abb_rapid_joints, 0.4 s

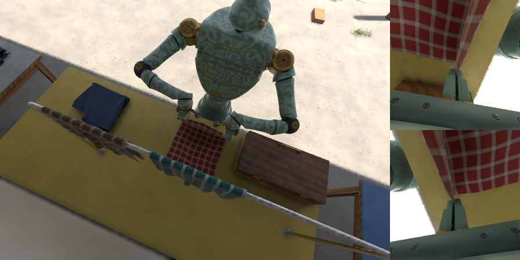R joints 71 37 -81 118 107 -113 26, 386 -127 122, 0 1 -100, 100 0 0, 2. L joints 62 36 -71 117 108 -125 27, 390 139 116, -1 1 -100, -100 0 1, 2. Torso joints 352. Base. Camera 837 51 1073, -39 -9 -92, -37 93 6
T_ROB_R: MoveAbsJ [71.5,37.0,-81.4,118.0,106.9,-113.5,26.3], vmax, fine, tool0;
T_ROB_R: g_MoveTo 2.3;
T_ROB_L: MoveAbsJ [62.0,36.4,-70.8,116.9,108.5,-124.7,27.3], vmax, fine, tool0;
T_ROB_L: g_MoveTo 2.1;
Set_torso [352.3];
Set_base [0.0,0.0,0.0];

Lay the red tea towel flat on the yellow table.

T_ROB_R: MoveAbsJ [70.0,33.0,-78.2,103.6,108.6,-113.5,15.4], vmax, fine, tool0;
T_ROB_R: g_MoveTo 5.4;
T_ROB_L: MoveAbsJ [62.4,31.2,-68.8,102.1,108.7,-124.0,17.0], vmax, fine, tool0;
T_ROB_L: g_MoveTo 4.6;
Set_base [0.0,0.1,0.0];
